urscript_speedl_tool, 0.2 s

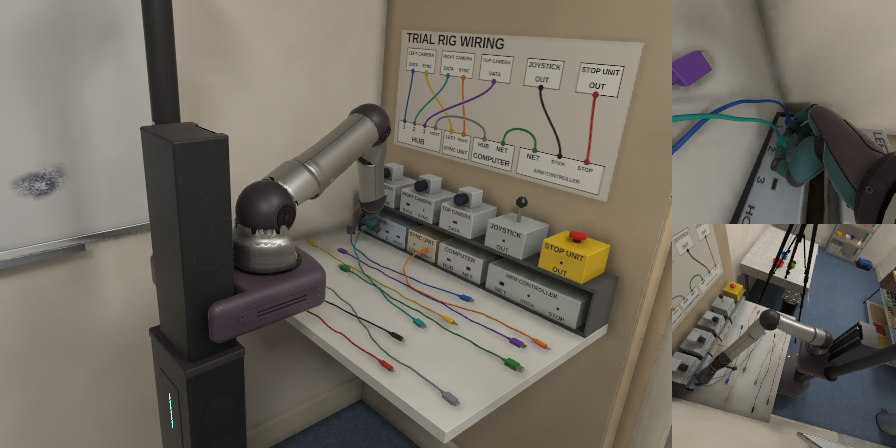R 146 637 1612, 51 73 45, -63 -4 78, 4, tips 21 33 106, 18 58 109, 7 46 62, -10 43 56, -22 42 51. Base. Camera 683, 1 36 93, 100 -4 0

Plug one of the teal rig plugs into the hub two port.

speedl(in_tool([-0.007, 0.002, 0.003, 0.07, -0.02, 0.06]), a=5)
rq_move(255)
set_thumb([0.000, 0.000, 0.000])
set_index([0.000, 0.000, 0.000])
set_middle([0.000, 0.000, 0.000])
set_ring([0.000, 0.000, 0.000])
set_little([0.000, 0.000, 0.000])
set_base([0.000, 0.000, 0.00])
